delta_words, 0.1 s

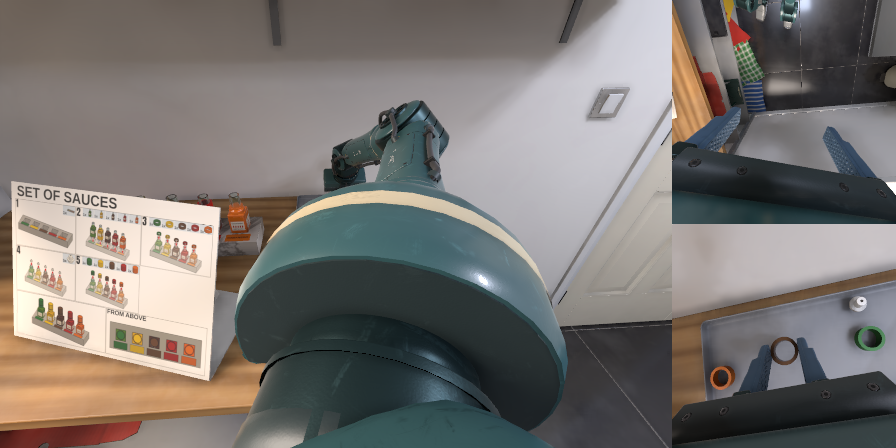R 17 484 801, -5 86 51, 100 1 9, 35. L -463 144 -165, 0 100 0, -25 0 -97, 110. Base. Head -76 36. Camera 1398, 0 59 81, 100 0 0

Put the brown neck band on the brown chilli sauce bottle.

R left 40 up 23 near 14 ccw 5 close 10 L right 0 B500500500
